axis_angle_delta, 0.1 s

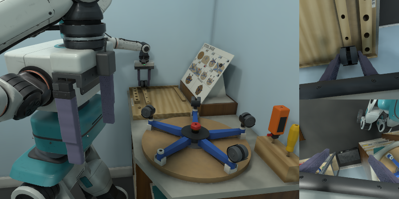R 300 -330 1122, 0 0 -100, 0 100 0, 128. L 123 769 844, -5 13 -99, -94 -34 0, 54. Base. Camera 481 -667 1350, -20 90 -39, 98 22 0

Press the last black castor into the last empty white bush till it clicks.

left position: -0.1 0.0 0.0; gripper: 0.8
base: 0.0 0.0 0.0
